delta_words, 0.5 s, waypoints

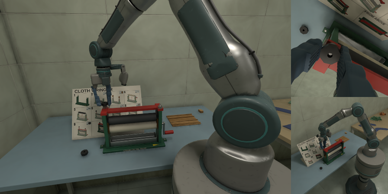R -194 244 629, 1 100 0, 93 -1 37, 31. Base. Camera 481, -1 33 95, 100 2 0

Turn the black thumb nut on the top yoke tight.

R right 1 near 8 cw 29 close 8 B500500500
